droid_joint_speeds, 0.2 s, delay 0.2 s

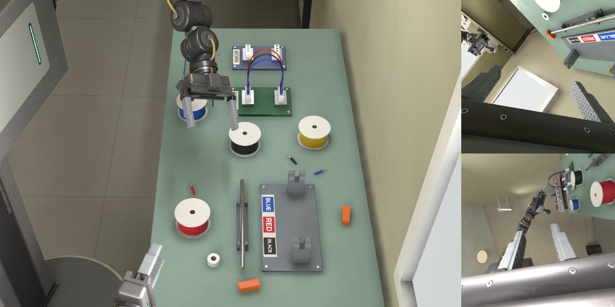R joints 55 53 -100 94 12 49 -34, 460 -152 245, 0 100 4, 0 4 -100, 40. L joints 50 74 -90 119 -3 7 82, 445 248 228, 43 -80 -42, 70 59 -40, 110. Torso joints 854. Base. Camera 822 -816 1358, -20 64 -74, 95 30 0

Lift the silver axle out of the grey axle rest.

[0.00, -0.01, 0.00, -0.01, 0.00, 0.00, 0.01, 0.63, 0.53, -0.64, -0.04, -0.36, -0.97, -0.08, 0.03, 0.00, 0.000, 0.000, 0.000, 0.00]
